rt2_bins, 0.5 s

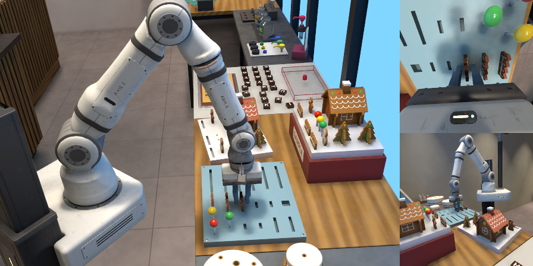R 358 -301 22, 0 0 -100, -65 76 0, 23. Base. Camera -428 -853 874, 63 56 -54, 64 -77 -6

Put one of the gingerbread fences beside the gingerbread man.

0 128 128 127 128 128 128 255 128 128 128
